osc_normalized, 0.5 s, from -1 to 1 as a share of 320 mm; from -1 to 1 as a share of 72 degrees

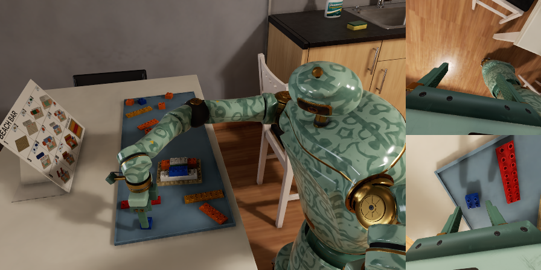R 680 -67 52, -1 0 -100, -28 -96 0, 55. L 352 433 194, 0 0 -100, 0 -100 0, 110. Base. Camera 657 637 792, -19 -81 -56, -97 26 -5

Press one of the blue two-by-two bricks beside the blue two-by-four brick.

[0.013, -0.002, -0.055, 0.000, 0.002, -0.007, 0.05, 0.000, 0.000, 0.000, 0.000, 0.000, 0.000, -1.00, 0.000, 0.000, 0.000]
